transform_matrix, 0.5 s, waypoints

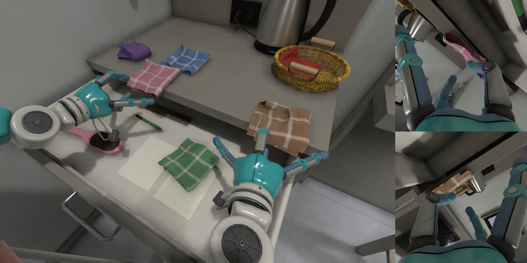R 404 47 158, 98 12 -17, 13 27 95, 29, tips 0 -21 123, 96 0 109, 0 21 123, -96 0 108. L 397 416 155, 98 0 -18, -18 0 -98, 30, tips 0 22 123, 96 0 109, 0 -22 123, -93 0 111. Base. Head 31 49. Camera 143 41 450, 56 34 -75, 52 -85 0
right matrix: -0.164 0.133 0.977 0.404 0.956 0.267 0.124 0.047 -0.244 0.955 -0.171 0.158; gripper: 0.029; thumb: 0.000 -0.021 0.123; index: 0.096 0.000 0.109; middle: 0.000 0.021 0.123; ring: -0.096 0.000 0.108
left matrix: 0.003 -0.181 0.984 0.397 -1.000 0.001 0.003 0.416 -0.002 -0.984 -0.181 0.155; gripper: 0.030; thumb: 0.000 0.022 0.123; index: 0.096 0.000 0.109; middle: 0.000 -0.022 0.123; ring: -0.093 0.000 0.111
base: 0.000 0.000 0.000
head: 0.548 0.849

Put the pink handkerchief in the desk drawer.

right matrix: -0.164 0.133 0.977 0.404 0.956 0.266 0.124 0.046 -0.244 0.955 -0.171 0.126; thumb: 0.000 -0.022 0.123; index: 0.096 0.000 0.108; middle: 0.000 0.022 0.123; ring: -0.096 0.000 0.109
left matrix: 0.003 -0.179 0.984 0.398 -1.000 0.001 0.004 0.416 -0.002 -0.984 -0.179 0.125; thumb: 0.000 0.022 0.124; index: 0.097 0.000 0.109; ring: -0.096 0.000 0.108
head: 0.546 0.846
